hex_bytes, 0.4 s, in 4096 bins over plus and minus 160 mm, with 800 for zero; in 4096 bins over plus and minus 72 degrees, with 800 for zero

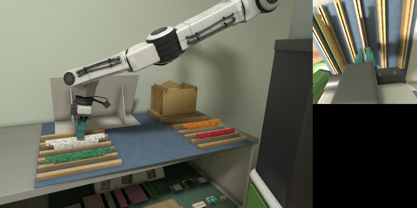R -292 353 820, -15 99 -7, -41 0 91, 12. Base. Camera 427, 1 26 97, 100 -3 0

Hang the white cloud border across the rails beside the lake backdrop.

7DE7FF8C18008027FCDFC800800800
